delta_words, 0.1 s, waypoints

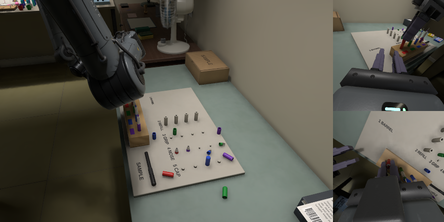R -136 510 801, 13 97 22, 86 0 -52, 13. L -202 533 898, 90 20 -39, -40 0 -92, 26. Base. Camera 1409, 0 60 80, 100 0 0

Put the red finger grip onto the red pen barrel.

R right 0 tipaway 0 open 12 L near 1 B500501500
